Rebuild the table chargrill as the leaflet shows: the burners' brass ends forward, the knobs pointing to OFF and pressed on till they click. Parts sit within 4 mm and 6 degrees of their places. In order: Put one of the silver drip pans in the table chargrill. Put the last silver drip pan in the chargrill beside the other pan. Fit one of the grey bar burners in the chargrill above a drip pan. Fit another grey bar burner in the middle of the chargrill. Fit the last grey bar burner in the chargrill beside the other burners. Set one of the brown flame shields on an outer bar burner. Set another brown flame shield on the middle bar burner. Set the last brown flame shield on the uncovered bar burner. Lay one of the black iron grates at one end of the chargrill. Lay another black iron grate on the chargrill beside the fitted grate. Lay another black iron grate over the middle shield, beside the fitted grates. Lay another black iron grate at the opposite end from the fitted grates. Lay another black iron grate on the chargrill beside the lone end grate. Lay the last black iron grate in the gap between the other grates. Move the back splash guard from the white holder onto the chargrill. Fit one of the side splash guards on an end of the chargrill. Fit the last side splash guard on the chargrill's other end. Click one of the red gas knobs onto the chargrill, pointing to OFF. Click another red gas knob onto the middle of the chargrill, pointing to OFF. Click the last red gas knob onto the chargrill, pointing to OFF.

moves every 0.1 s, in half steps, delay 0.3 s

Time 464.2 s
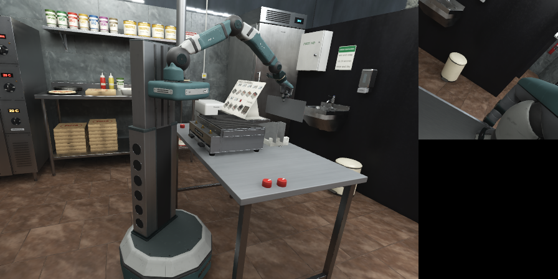C516 R625532618503599515596493526000t515542624i517553625m506545562e526441566

R525410511
R519408508
R513408505
R508406505
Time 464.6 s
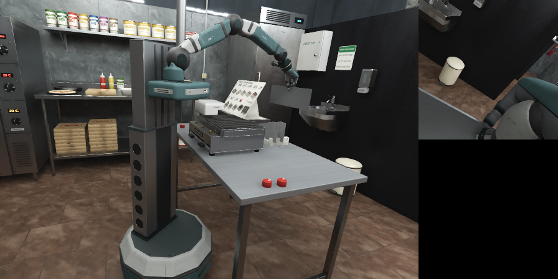C516 R631515621503599515596493526000t515542624i517553625m506545562e526439566

R504404502
R500406502
R484414498
R464422494502500500500
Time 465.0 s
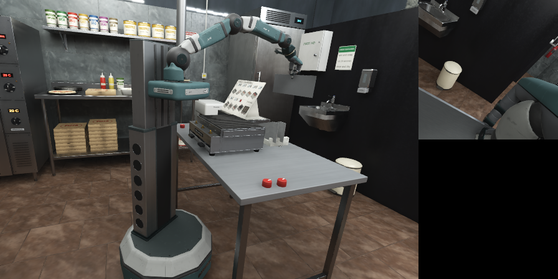C516 R634496622503599515596493526000t515542624i517553625m506545562e525439566

R441436488
R424452482502500500500
R416468477502500500500t505526487
R414476475502500500500
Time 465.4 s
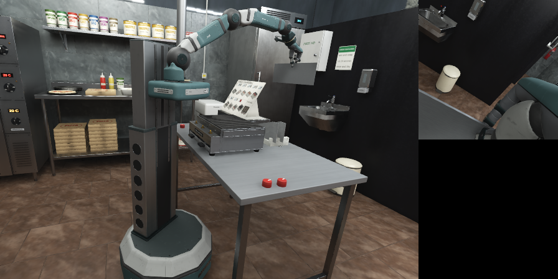C516 R630479621503599516596493526000t515542624i517553625m506545562e522434564

R414484473502500500500
R414488473502500500500
R415494471502500502500
R415498471502500502500
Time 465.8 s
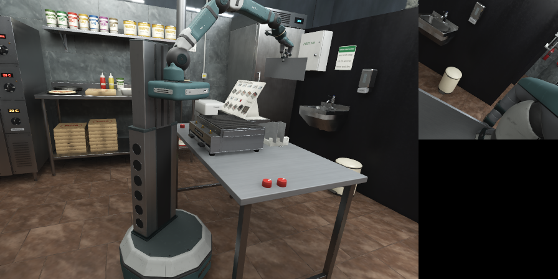C516 R612474617504598518596492526000t515542624i517553625m506545562e506417558

R415502471
R415504469502500502500
R417508469
R419514469502500500500
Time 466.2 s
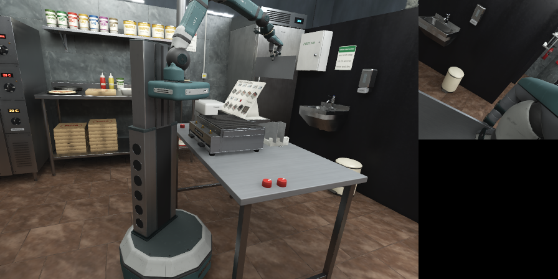C516 R594474610504598520596491526000t515542624i517553625m506545562e490407550

R425528470
R435540473
R454560481500500502500
R473574489
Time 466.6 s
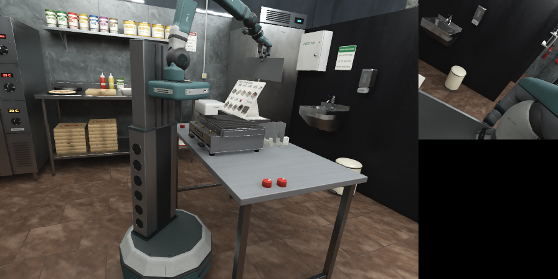C516 R576477603504598522596490525000t515542624i517553625m506545562e475402543

R489582495t506526487
R494584497
R492584497
R492582497
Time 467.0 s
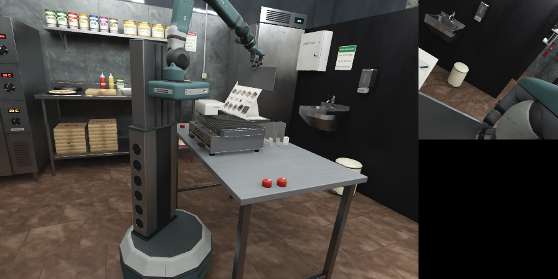C516 R568492600504598522596491525000t515542624i517553625m506545562e470402540

R494582495
R494582495
R494580497
R494572497
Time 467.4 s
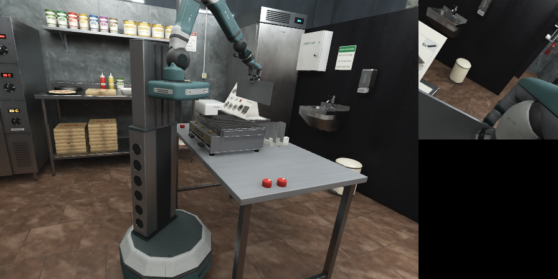C516 R566511599503598522596491526000t515542624i517553625m506545562e479404545

R494558497
R496546498
R498532498
R500522498
